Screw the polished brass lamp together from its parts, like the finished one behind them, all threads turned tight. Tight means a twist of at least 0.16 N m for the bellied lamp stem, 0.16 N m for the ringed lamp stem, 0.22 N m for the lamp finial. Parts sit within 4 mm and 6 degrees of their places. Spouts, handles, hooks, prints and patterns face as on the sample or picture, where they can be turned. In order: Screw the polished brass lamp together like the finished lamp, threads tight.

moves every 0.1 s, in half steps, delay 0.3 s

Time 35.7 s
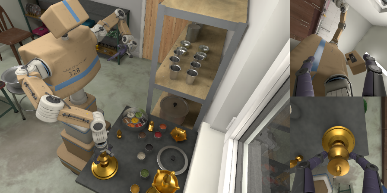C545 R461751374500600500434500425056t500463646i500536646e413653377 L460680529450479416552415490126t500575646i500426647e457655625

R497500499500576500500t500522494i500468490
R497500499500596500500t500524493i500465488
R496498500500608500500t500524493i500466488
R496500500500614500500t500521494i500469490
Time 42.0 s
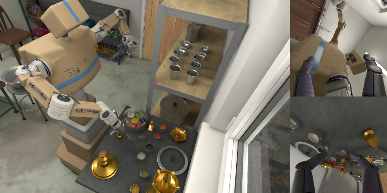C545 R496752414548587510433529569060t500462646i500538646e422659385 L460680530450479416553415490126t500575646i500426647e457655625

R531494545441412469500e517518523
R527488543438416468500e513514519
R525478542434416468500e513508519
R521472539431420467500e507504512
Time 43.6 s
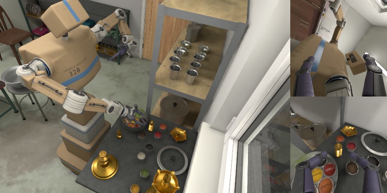C545 R516747441579560516520500402060t500462646i500538646e431666399 L460680530450479416552415490126t500575646i500426647e458655625

R496498500
hold
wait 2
R506510499t500505500i500495500 Le496512502
R514522502
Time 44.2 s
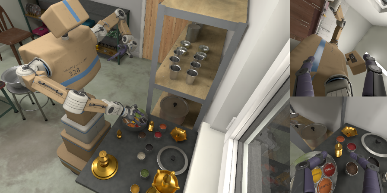C545 R516747441579559516520500402060t500462646i500538646e431666399 L460680530450479416552415490126t500575646i500426647e458655625

R522534506t500505500
R531538506499498498500t500505500i500495500
R533546505i500495500
R534542507t500511498i500484497
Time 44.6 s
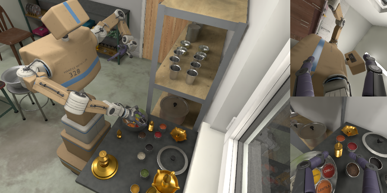C545 R519751442579560516520500402051t500466646i500534646e432671402 L460679530450479416552415490126t500575646i500426647e457656625

R529534507t500504499i500495499
R521524504t500498501i500502501
R513514501t500495501
R509508500
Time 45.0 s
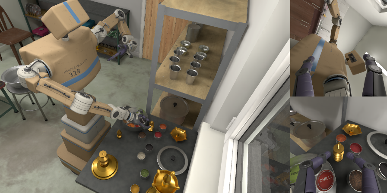C545 R527761443579559517521500402032t500475645i500523645e433682411 L460680530450479416552415490126t500575646i500426647e457656625

Ri500502500
hold
hold
hold
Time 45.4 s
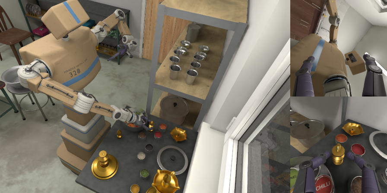C545 R530763444579559517521500402043t500470646i500530647e433686416 L460680530450479416552415490126t500575646i500426647e457656625

hold
Rt500504500i500495500
hold
Rt500504500i500495500
Rt500504500i500495500
Rt500504500i500495500
Rt500504500i500495500
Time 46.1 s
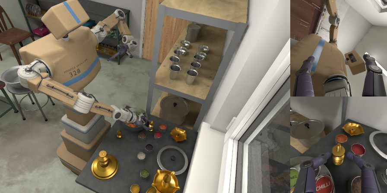C545 R530763444579559517521500402036t500473646i500526646e433686416 L460680530450479416552415490126t500575646i500426647e457656625

Rt500504500i500495500
Rt500504500i500495500
Rt500499500i500495500
Rt500503499i500494498
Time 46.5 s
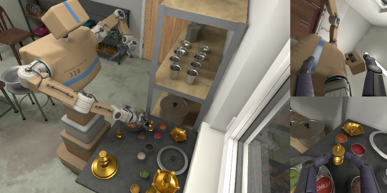C545 R530763444579559517521500402026t500478646i500520647e433686416 L460680530450479416552415490126t500575646i500426647e457656625

Rt500505498i500492497
Rt500507498
hold
Ri500493498
Rt500504499
hold
Ri500492497
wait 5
R496486500
R496470500
R494450496t500504499i500492497
